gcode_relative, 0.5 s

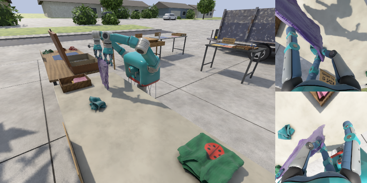R 463 -109 306, 7 8 -99, -100 -2 -8, 0, tips 0 -8 126, 75 0 122, 0 4 127, -76 0 122. L 467 131 315, 10 -1 -99, -99 4 -10, 0, tips 0 8 125, 83 0 119, 0 -4 127, -76 0 122. Base. Camera 892 1174 640, -50 -72 -49, -82 58 -1

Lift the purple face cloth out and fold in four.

T1 G91 G1 X1.6 Y-4.6 Z4.5 A-2.9 B-1.4 C-1.6 S0.0
T2 G91 G1 X2.7 Y-3.2 Z-6.0 A0.1 B0.2 C1.6 S0.0
